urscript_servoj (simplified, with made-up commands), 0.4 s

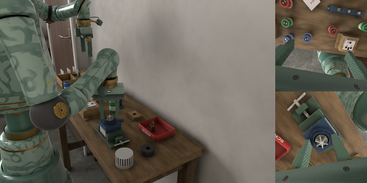R joints 7 22 -33 117 149 138 -81, 304 -168 92, -1 0 -100, -93 36 1, 44. L joints 56 52 -64 131 115 -126 117, 333 208 255, 1 0 -100, 0 -100 0, 110. Torso joints 451. Camera 47 -897 510, 42 82 -39, 89 -46 0
right: servoj([0.1271, 0.3862, -0.5827, 2.0506, 2.6084, 2.4115, -1.4079])
right: rq_move(153)
left: servoj([0.9859, 0.8999, -1.1114, 2.2836, 2.0121, -2.2041, 2.0369])
left: rq_move(0)
set_torso([0.451])

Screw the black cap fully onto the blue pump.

right: servoj([0.1716, 0.4943, -0.4593, 2.0660, 2.7178, 2.4604, -1.6719])
right: rq_move(92)
left: servoj([0.9877, 0.9008, -1.1113, 2.2847, 2.0144, -2.2046, 2.0380])
